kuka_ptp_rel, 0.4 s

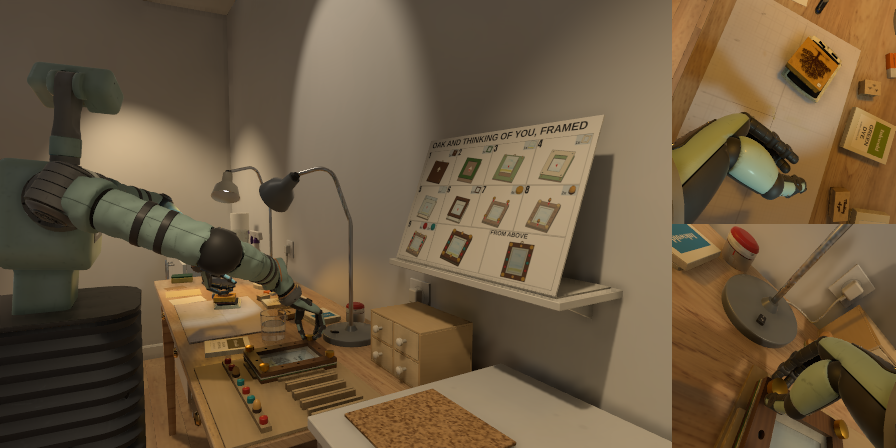R joints 66 37 -78 79 54 -73 104, 587 -132 47, -1 0 -100, 98 -18 -1, 15, tips 12 24 104, 18 51 106, 3 52 105. L joints 62 67 -87 129 54 -88 -86, 447 242 112, 90 -15 -42, 33 -41 85, 13, tips 10 -16 105, 17 -43 105, 3 -42 105. Torso joints 270. Base. Camera 198 -1168 445, 41 91 -9, 91 -41 -1

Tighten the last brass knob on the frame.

R: PTP_REL {A1 1.12, A2 -14.52, A3 7.00, A4 -17.89, A5 14.13, A6 -32.44, A7 39.74}
R: GRIP(0.6)
L: PTP_REL {A1 0.12, A2 0.07, A3 0.05, A4 0.16, A5 0.17, A6 -0.17, A7 0.07}
L: GRIP(13.2)
